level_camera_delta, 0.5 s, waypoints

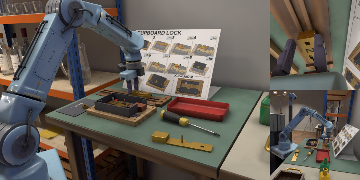R -21 335 1021, 1 100 -1, 58 0 82, 35. Base. Camera 375, -2 32 95, 100 7 0

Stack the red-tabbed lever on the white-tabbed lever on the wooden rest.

R483459468500500500504 B500500500
